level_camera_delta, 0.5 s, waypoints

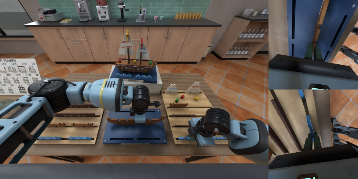R 295 528 143, -1 100 0, 0 0 -100, 7. L 25 492 224, -1 100 0, 0 0 -100, 7. Base. Head 0 47. Camera 545, 0 73 68, 100 0 0

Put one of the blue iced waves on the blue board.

R500500500499499499493 L500504500500500499513 B500500500 E497500
